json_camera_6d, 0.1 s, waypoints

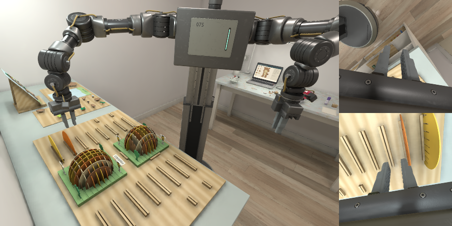R -458 49 805, -5 87 50, -69 33 -64, 22. L 422 58 682, -5 86 50, -12 49 -86, 22. Base. Camera 613, 5 -86 -50
{"right": {"position": [-0.458, 0.049, 0.805], "rotation": [0.723, 0.373, -0.582, -0.689, 0.332, -0.644], "gripper": 0.022}, "left": {"position": [0.422, 0.058, 0.682], "rotation": [0.992, 0.103, -0.077, -0.118, 0.493, -0.862], "gripper": 0.022}, "base": [0.000, 0.000, 0.000]}

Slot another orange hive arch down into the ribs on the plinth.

{"right": {"position": [-0.463, 0.054, 0.801], "rotation": [0.723, 0.375, -0.581, -0.689, 0.328, -0.646], "gripper": 0.022}, "left": {"position": [0.422, 0.058, 0.682], "rotation": [0.990, 0.117, -0.082, -0.129, 0.491, -0.861], "gripper": 0.022}, "base": [0.000, 0.000, 0.001]}
